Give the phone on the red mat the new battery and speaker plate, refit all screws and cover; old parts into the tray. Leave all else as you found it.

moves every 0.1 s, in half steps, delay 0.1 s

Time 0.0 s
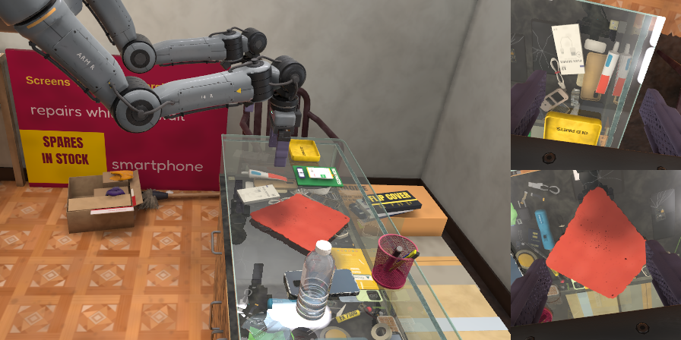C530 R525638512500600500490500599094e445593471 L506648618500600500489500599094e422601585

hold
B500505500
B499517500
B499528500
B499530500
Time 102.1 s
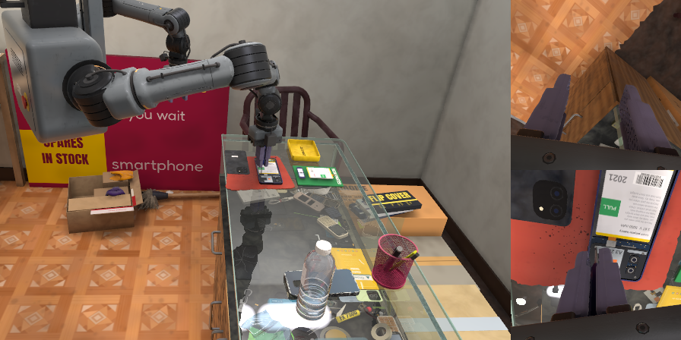C530 R520678570500600500588500548009e502578504 L440667663500600500582500557051e371587682

hold
hold
R499498498
R499492498498508501500
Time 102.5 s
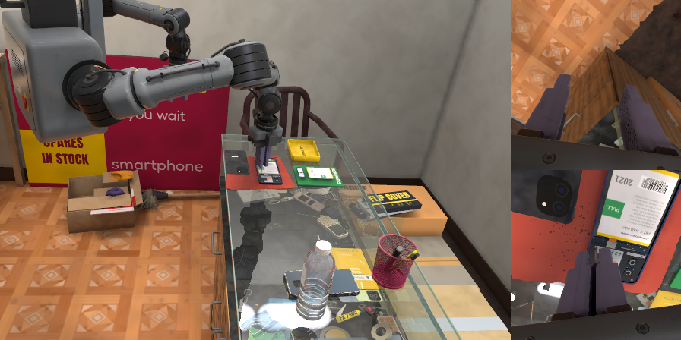C530 R520678569500600500586500551009e501578504 L440667663500600500582500557051e371587682

R500492500500550500500
R501496502500594500500
R502500499500612500500
R502500499499616498500
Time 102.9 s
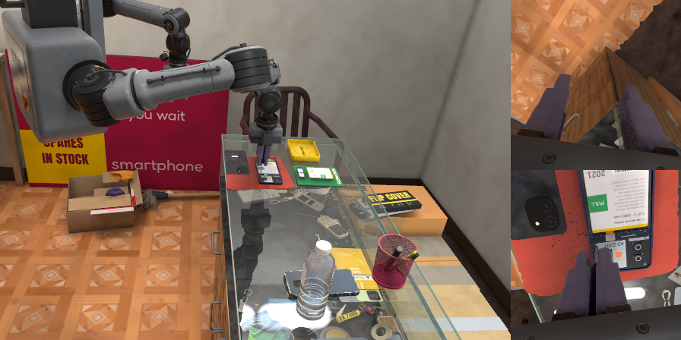C530 R520677569500600500600500505009e502580503 L440667663500600500582500557051e371587682

R500502500500616500500
R500500500500616500500e502510496
R502500499500618500500e498494501
R502500499500618500500
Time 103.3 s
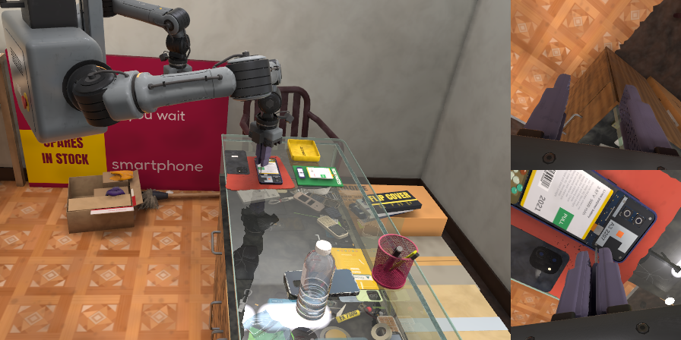C530 R520677569500600500566500425009e503584502 L440667663500600500582500557051e371587682

R500500500500616500500e500498500
R499500498500616500500
R500500500500616500500e500500500
R499502498500618500500e498496501
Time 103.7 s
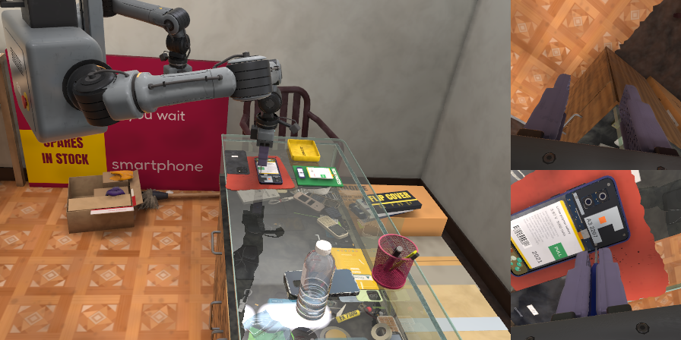C530 R521676569500600500494500400009e503584501 L440667663500600500582500557051e371586682

R500500500499618498500
R500498500500616500500e500500500
R499500498500616500500e499496503
R500500500500616500500e498492501
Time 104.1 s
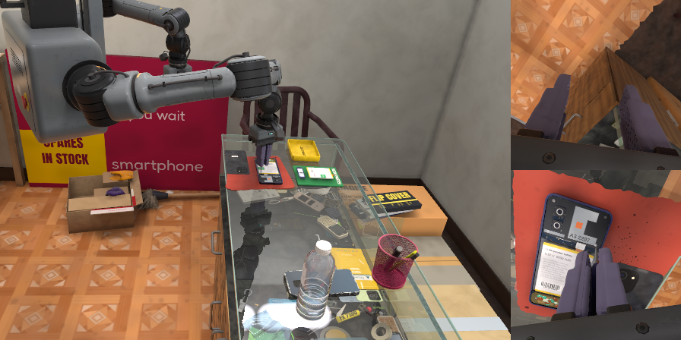C530 R520676569500600500412500453009e503584501 L440667663500600500582500557051e371587682

R498500501500618500500
R498500501500618500500e500498500
R499502498500616500500e498494501
R500502500500616500500
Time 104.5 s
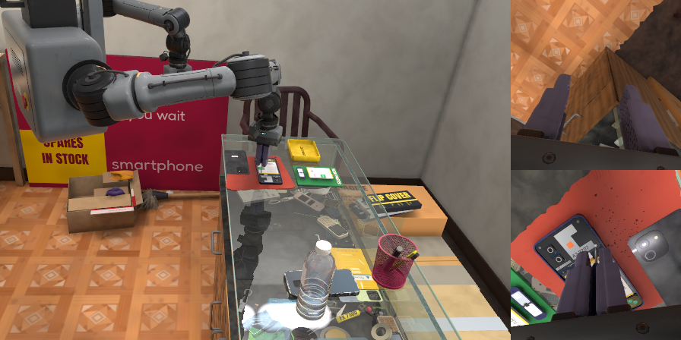C530 R520677569500600500408500540009e503584502 L440667663500600500582500557051e371586682

R500502500500618500500e504518495
R500502500500608500500
R500502500502566499500
R500506500500524500500
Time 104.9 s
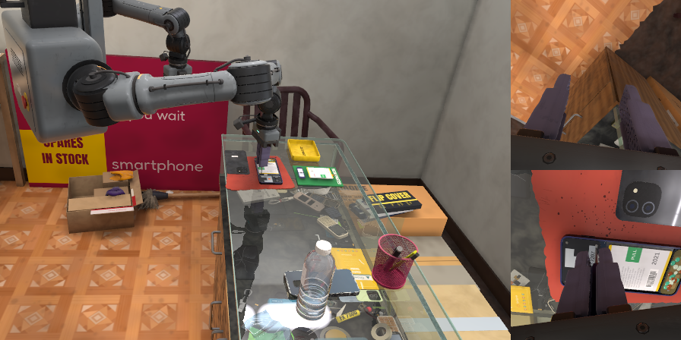C530 R520677569500600500466500594009e504587501 L440667663500600500582500557051e371586682

R500506500500504500500
R499506503500496500500
R500506500500476500500
R500506500500454500500
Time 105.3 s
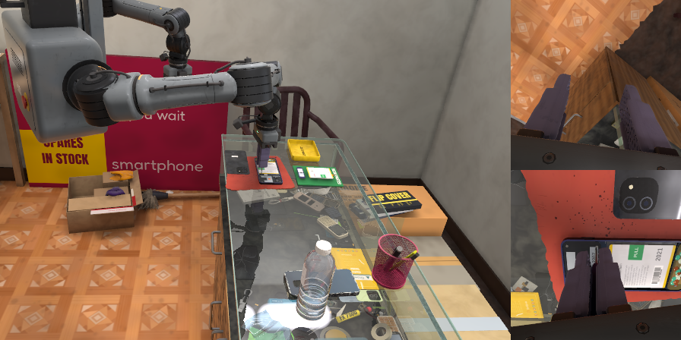C530 R520678569500600499468500595009e504588501 L440667663500600500582500557051e371586682

R500506500500432500500e497484502
R500506500500414500500
R500506500500398500500
R500506500500386500500
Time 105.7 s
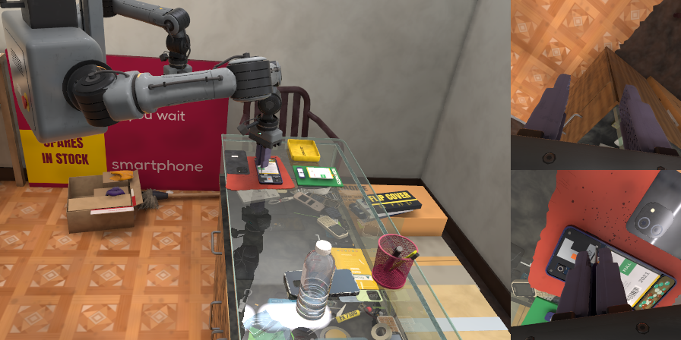C530 R520678569500600500429500570009e503585502 L440667663500600500582500557051e371587682

R499506498500382500500
R499506498500380500500
R499506498500380500500
R499506498498382501500e493476511
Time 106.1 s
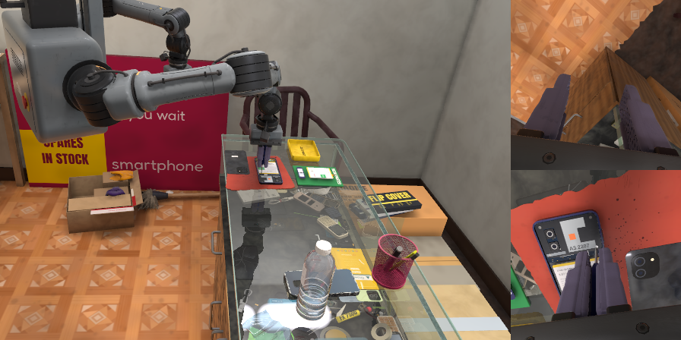C530 R521678569500600500400500490009e503582502 L440667663500600500582500557051e371587682

R497506499498382501500
R499506498500380500500e498496505
R499506498500380500500e502506499
R499506498500380500500e502504499
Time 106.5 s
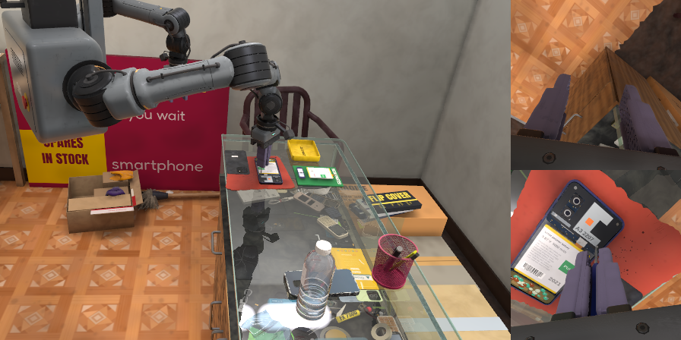C530 R521678569500600500455500411009e502578504 L440667663500600500582500557051e371587682

R499506498497380499500e501504502
R499506498497382499500
R499506498500382500500e501502502
R498506497500380500500e502506496
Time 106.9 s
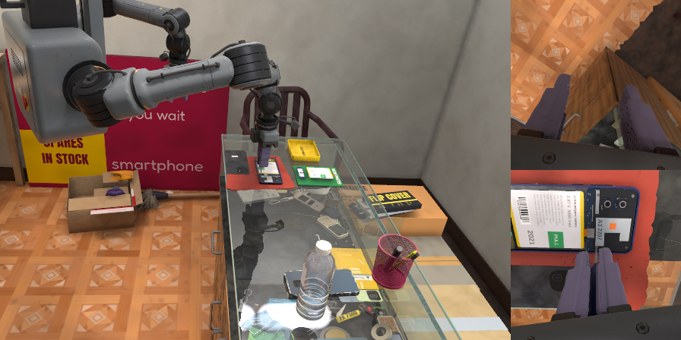C530 R521678569500600500542500409009e501578504 L440667663500600500582500557051e371587682

R498506497500380500500
R498506497498382501500e501504502
R499506498497380499500
R499506498500382500500e499498503
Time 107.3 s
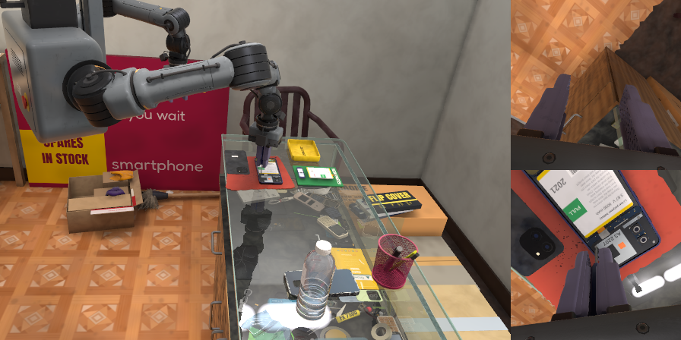C530 R520678569500600500597500476009e502579504 L440667663500600500582500557051e371587682

R499506498500392500500e502508496
R499506498500408500500
R499506498500444500500
hold
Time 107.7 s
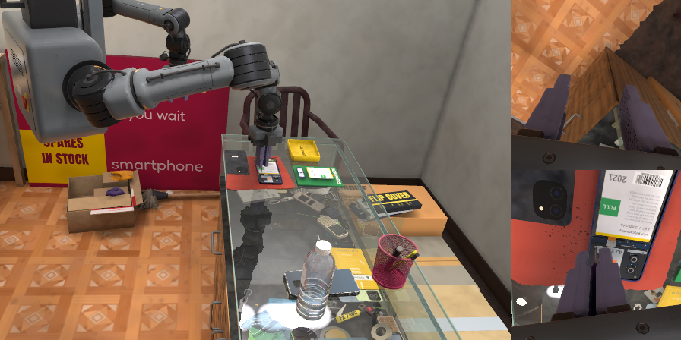C530 R520678569500600500588500548009e502578504 L440667663500600500582500557051e371587682

hold
hold
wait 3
R499504498
R499498498
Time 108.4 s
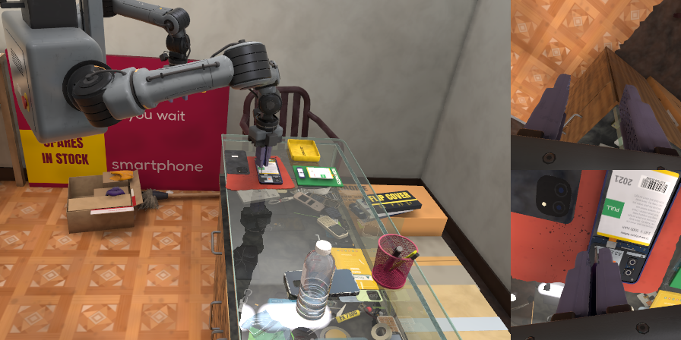C530 R520678569500600500586500551009e501578504 L440667663500600500582500557051e371587682

R499494498498506501500
R500492500500548500500
R501496502499594498500
R500500500500612500500
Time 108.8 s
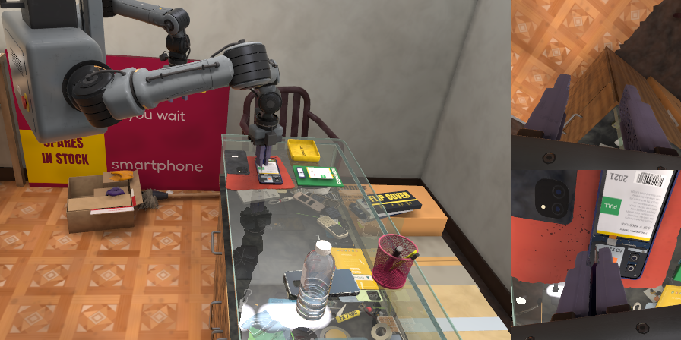C530 R520677569500600500593500536009e502578503 L440667663500600500582500557051e371587682

R502500499500616500500
R501500497500618500500
R500500500500618500500e503512498
R500502500500616500500e499496503
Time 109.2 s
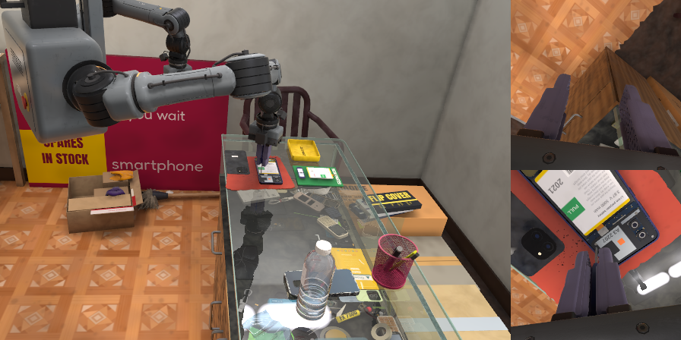C530 R520676569500600500587500451009e503584502 L440667663500600500582500557051e371587682

R502502499500616500500
R500500500500616500500e499498503
R499500498500616500500
R500498500499618498500e498494501
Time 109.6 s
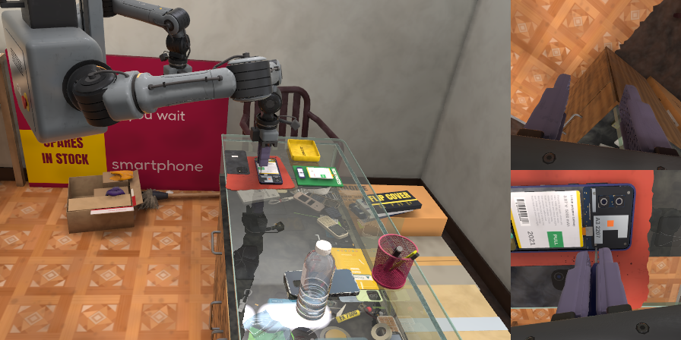C530 R520677569500600500516500401009e503584502 L440667663500600500582500557051e371587682

R499500498500618500500e498494501
R500500500500616500500e500498500
R499500498500616500500e500498500
R500500500500616500500
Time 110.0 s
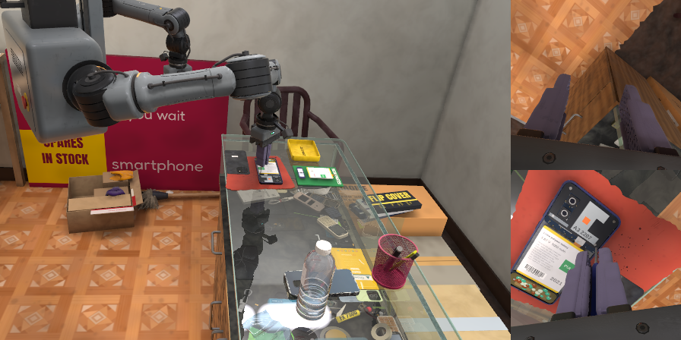C530 R520677569500600500433500426009e503584502 L440667663500600500582500557051e371586682

R500500500500618500500e500500500
R499500498500618500500e498496501
R500500500500616500500e498494501
R500502500500616500500e500500500
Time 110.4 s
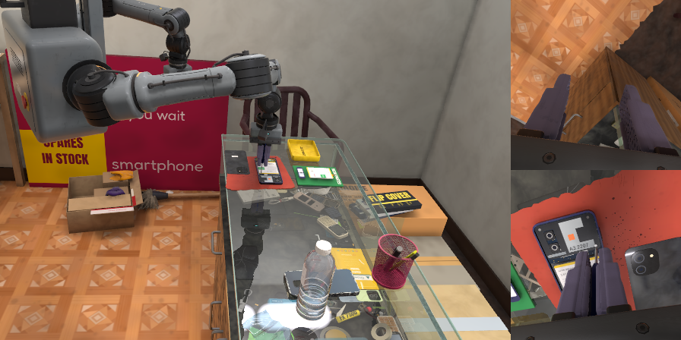C530 R520677569500600500400500507009e503584502 L440667663500600500582500557051e371587682

R499500503500618500500
R498502501500618500500e504518495
R499504498500608500500
R500504500500566500500
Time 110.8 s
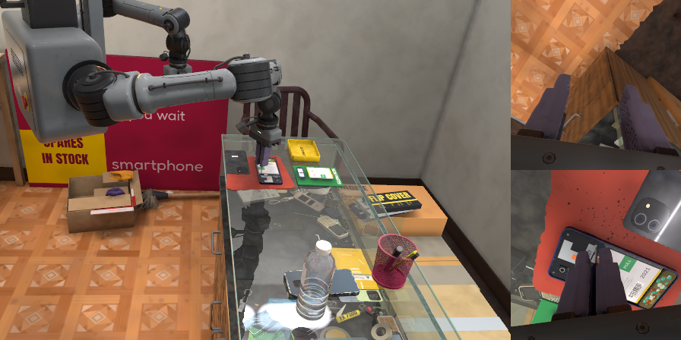C530 R520677569500600500444500583009e504586501 L440667663500600500582500557051e371587682

R500504500500522500500
R501504502
R500506500500496500500
R500506500500478500500
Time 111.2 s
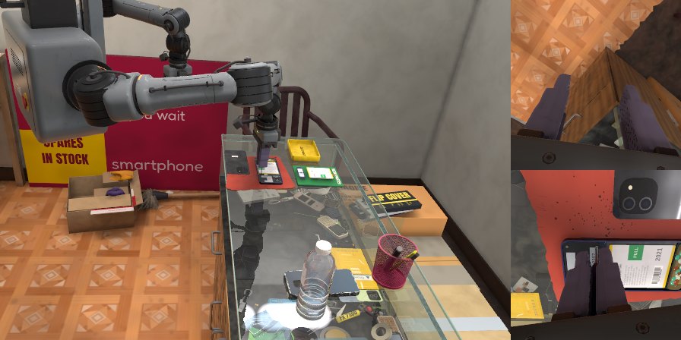C530 R520678569500600500470500595009e504588501 L440667663500600500582500557051e371587682

R500506500500456500500
R500506500500432500500e498488504
R500506500502412499500
R499506498502398499500
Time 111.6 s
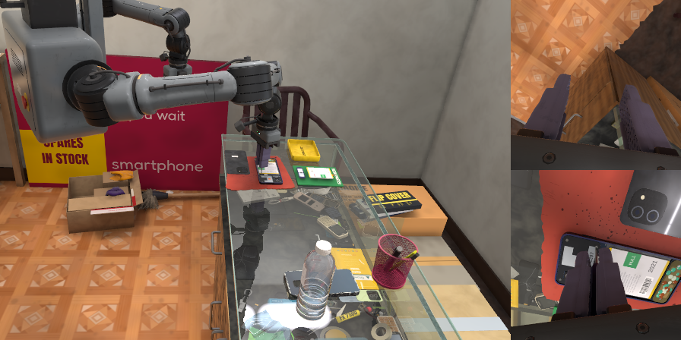C530 R520678569499600499449500586009e504586502 L440667663500600500582500557051e371587682

R500506500500386500500e495480507
R500506500498382501500
R500506500500380500500
R499506498500380500500
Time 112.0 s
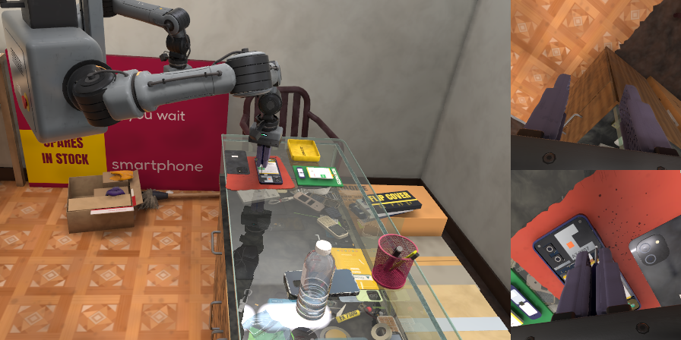C530 R521678569500600500401500513009e503582503 L440667663500600500582500557051e371587682

R499506498500380500500
R497506499500382500500
R497506499500380500500e498496505
R497506499498380501500e501504502
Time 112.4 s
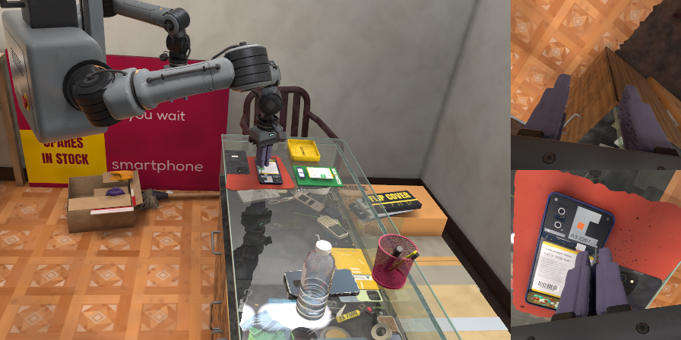C530 R521678569500600500428500431009e502579503 L440667663500600500582500557051e371587682

R497506499498382501500
R497506499500382500500e499496503
R497506499500380500500e502506499
R499506498498380501500
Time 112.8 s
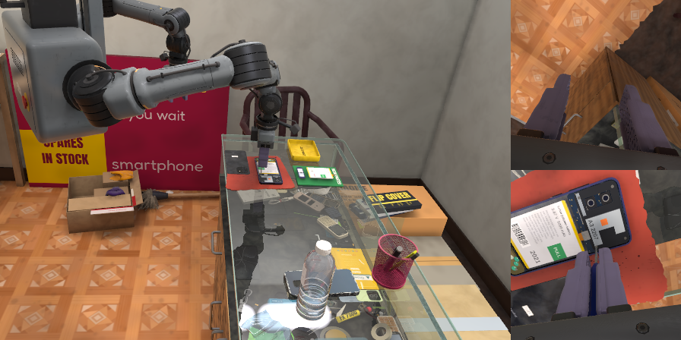C530 R521678569500600500510500400009e502578504 L440667663500600500582500557051e371586682

R499506498498382501500e501504502
R498506497500382500500
R496506498500380500500e502506499
R496506498498380501500
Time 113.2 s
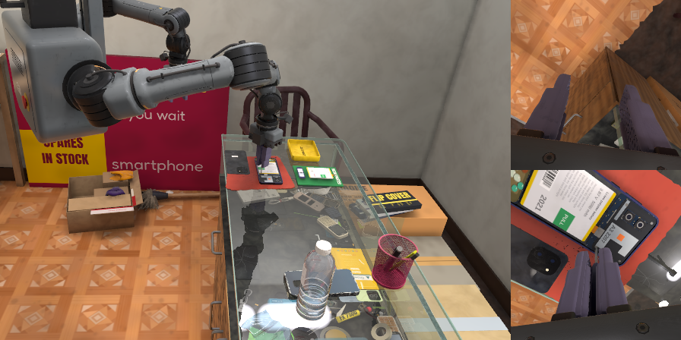C530 R521678569500600500584500446009e501578504 L440667663500600500582500557051e371587682

R497506499498384501500e499498503
R496506498498392501500e503508501
R498506497498408501500
R498506497500446500500
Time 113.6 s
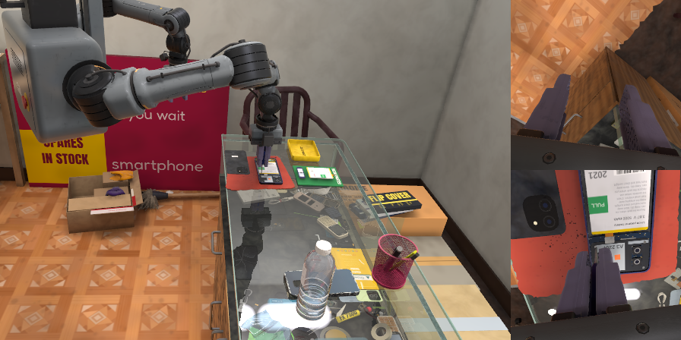C530 R520678570500600500596500529009e502578504 L440667663500600500582500557051e371587682

R499506498500480500500
hold
R499506498
hold
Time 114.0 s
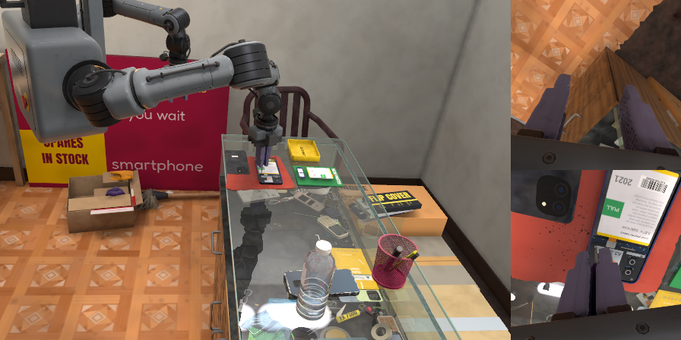C530 R520678569500600500586500551009e501578504 L440667663500600500582500557051e371587682

R499504498
R499498498
R499494498498508501500
R500492500500550500500
R500496500500594500500
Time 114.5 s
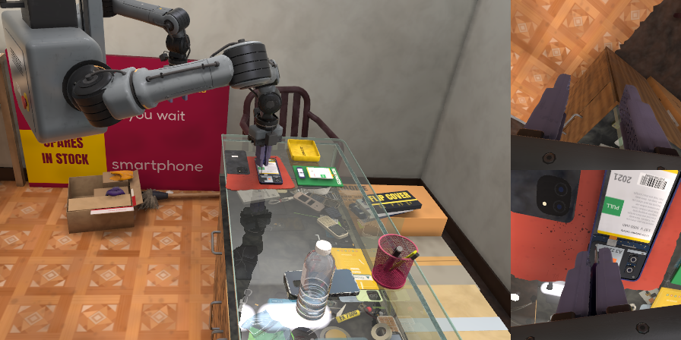C530 R520677569500600500590500544009e501578504 L440667663500600500582500557051e371587682

R500500500500612500500
R502500499500616500500
R502500499500618500500
R502500499500616500500e502506499
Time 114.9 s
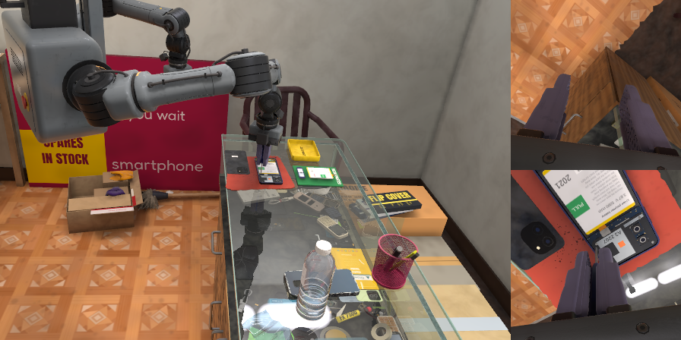C530 R520676569500600500592500461009e503583502 L440667663500600500582500557051e371587682

R500500500500616500500e498494501
R500500500499616498500
R500500500499616498500e500502500
R499500498500618500500e501502497
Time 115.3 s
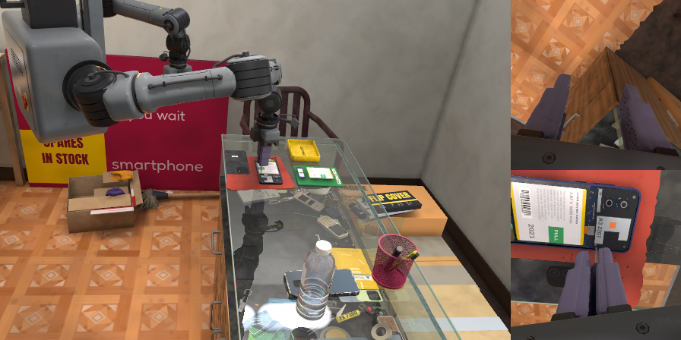C530 R521676569500600500527500404009e503584502 L440667663500600500582500557051e371587682

R499500498500618500500e499496498
R500502500500618500500e499496503
R500500500500616500500e500498500
R500500500500616500500e500498496
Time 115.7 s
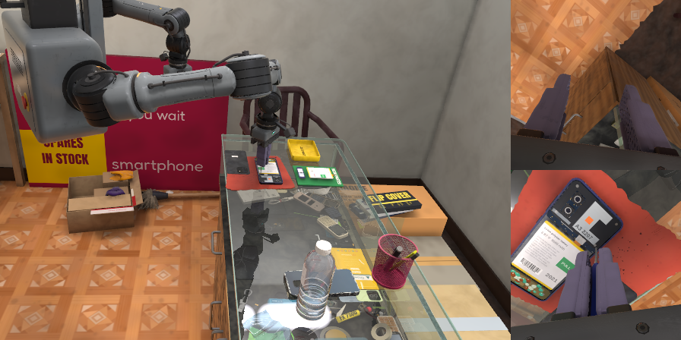C530 R520677569500600500441500419009e503584502 L440667663500600500582500557051e371587682

R499500498500618500500e501502497
R499500498500616500500e500500500
R500500500500616500500e500502500
R498500501500618500500e500500500
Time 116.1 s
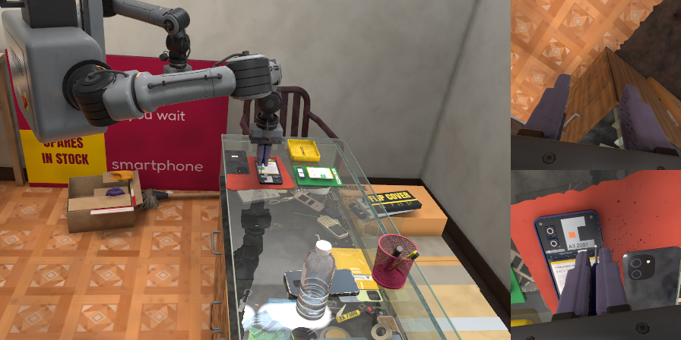C530 R520677569500600500400500495009e503584501 L440667663500600500582500557051e371586682

R498500501500618500500e500498500
R500502500500616500500
R500504500500616500500
R500504500500610500500e503518498
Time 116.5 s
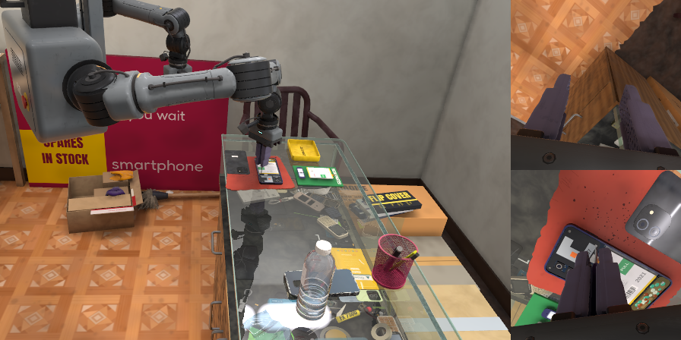C530 R520677569500600500434500575009e503585501 L440667663500600500582500557051e371586682

R500502500500568500500
R500504500
R500506500
R500506500500496500500
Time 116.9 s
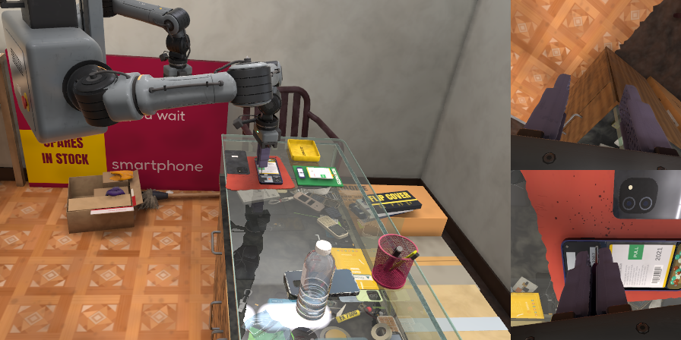C530 R520678569500600500470500595009e504587501 L440667663500600500582500557051e371587682

R500506500500478500500
R500506500500456500500
R500506500500432500500
R500506500500412500500e497484502
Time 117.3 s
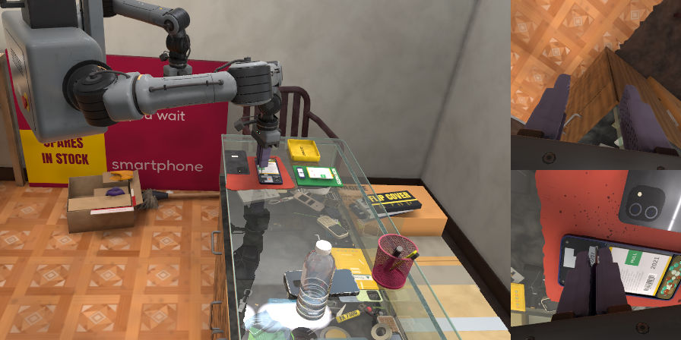C530 R520678569499600500449500586009e504587501 L440667663500600500582500557051e371587682

R500506500500396500500
R500506500500386500500
R499506498500382500500
R499506498500382500500
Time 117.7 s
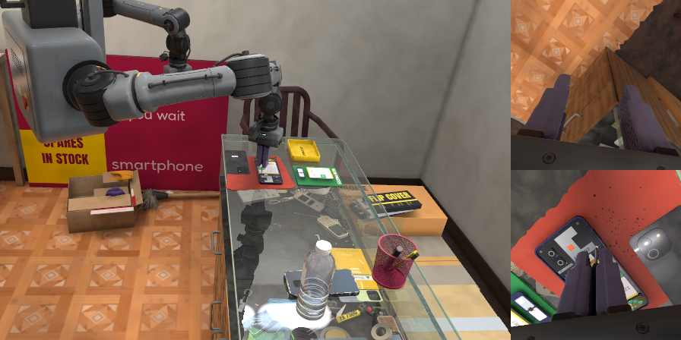C530 R521678569500600500403500524009e503584502 L440667663500600500582500557051e371587682

R497506499500382500500
R497506499500380500500e494480510
R497506499500380500500
R497506499498380501500e498492504
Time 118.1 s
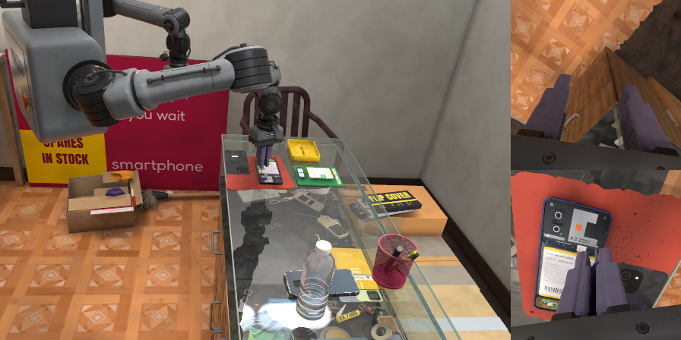C530 R521678569500600500421500439009e502580503 L440667663500600500582500557051e371587682

R497506499498380501500
R497506499498382501500e501504502
R497506499500382500500
R498506497500380500500e502504499
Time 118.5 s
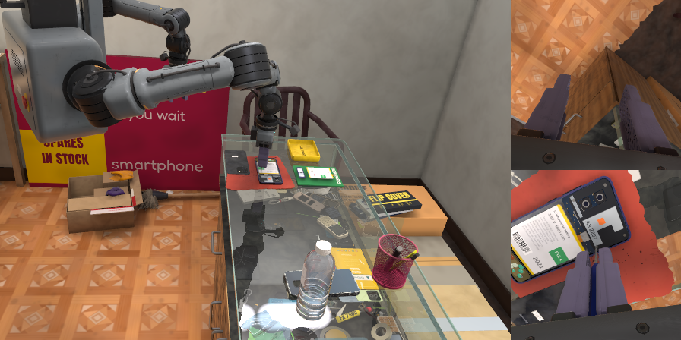C530 R521678569500600500499500400009e502578504 L440667663500600500582500557051e371587682

R498506497498380501500
R499506498498380501500e501506502
R497506499498380501500
R496506498500382500500e502506499
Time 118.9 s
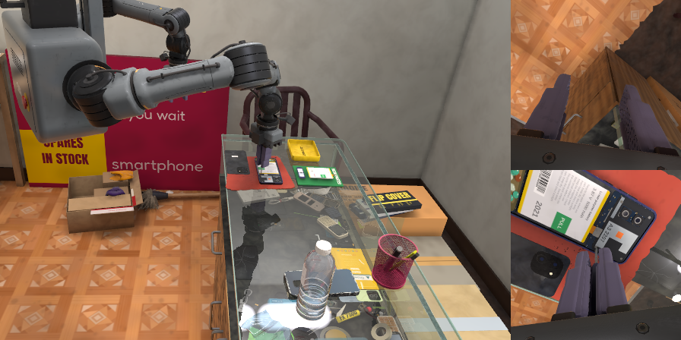C530 R521678569500600500578500437009e502578504 L440667663500600500582500557051e371587682

R498506497500382500500
R498506497498380501500e500498500
R498506497498380501500e503508501
R498506497498384501500
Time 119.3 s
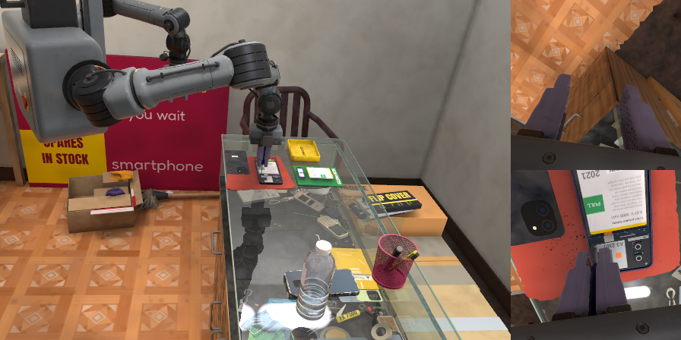C530 R520678569500600500598500522009e501578504 L440667663500600500582500557051e371587682

R498506497500392500500e502506499
R499506498500408500500
R499506498498444501500
hold
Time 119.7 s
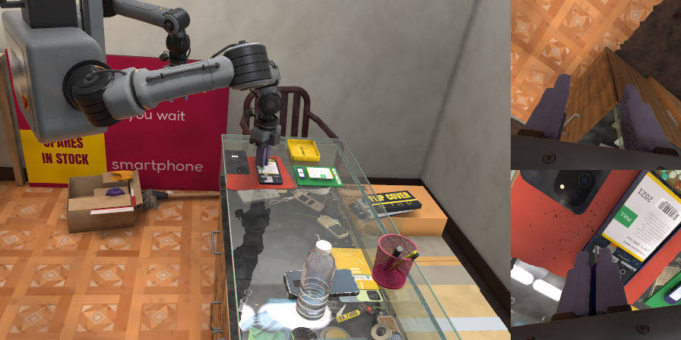C530 R520678569500600500558500581009e502578504 L440667663500600500582500557051e371587682

hold
hold
hold
hold
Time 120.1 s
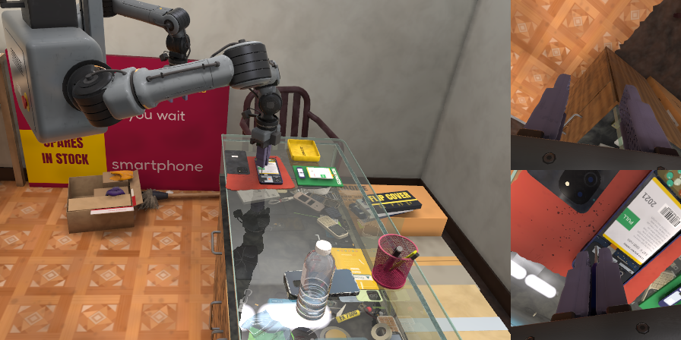C530 R520678569500600500556500583009e501578504 L440667663500600500582500557051e371587682

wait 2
R499500498
R499494498
R499490498
R500488500
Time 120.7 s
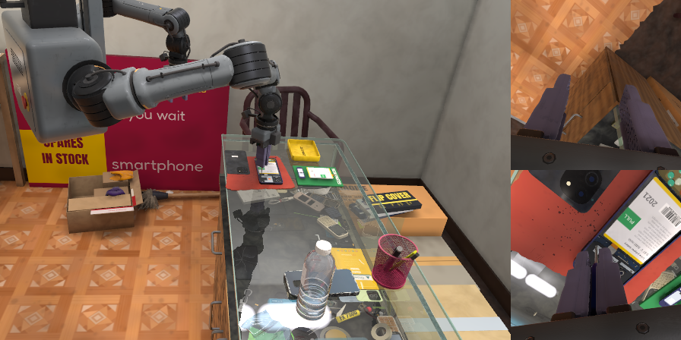C530 R520677569500600500555501583009e501578504 L440667663500600500582500557051e371587682

R500490500
R498494501
R488500502
R478506506
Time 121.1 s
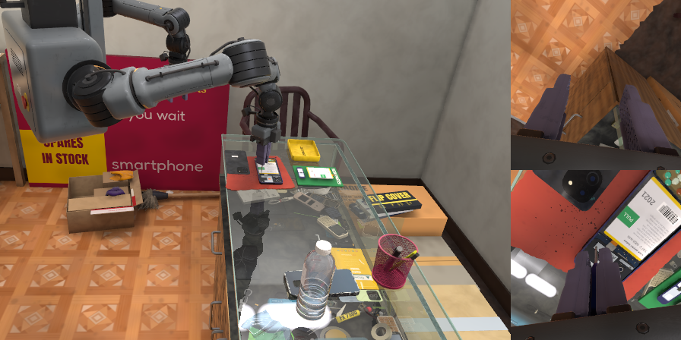C530 R520675569500600500555501583009e501577504 L440667663500600500582500557051e371587682

R482512505
R492514502
R500512500
R504508500
